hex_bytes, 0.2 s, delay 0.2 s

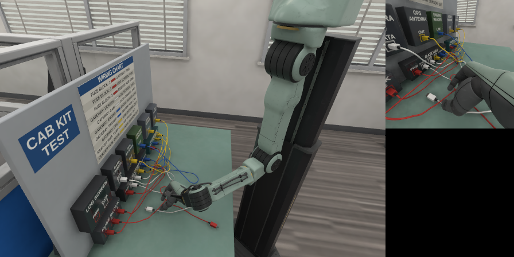R -102 767 604, -57 82 -1, -2 0 100, 16, tips 19 31 148, 20 81 150, 8 52 90, -13 49 79. Base. Camera 816, 2 53 85, 100 -4 0

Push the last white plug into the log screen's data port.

86C7D18DE78E808892E228027CE80B7FD83080B80180080E800800817800800800
